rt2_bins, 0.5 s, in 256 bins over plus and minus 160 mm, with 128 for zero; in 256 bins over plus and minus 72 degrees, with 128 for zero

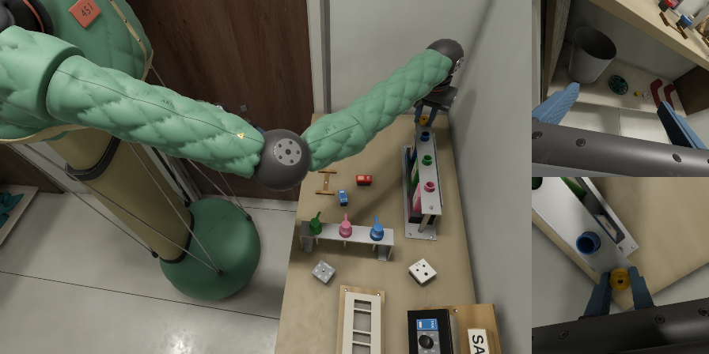R 918 36 944, 0 0 -100, -85 52 0, 25. L 397 130 756, 79 -43 -44, -31 -89 33, 110. Base. Camera 640 -683 1693, -19 57 -80, 98 8 -17

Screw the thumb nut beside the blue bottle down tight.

0 128 128 128 128 128 174 166 128 128 128 128 128 128 0 128 128 128
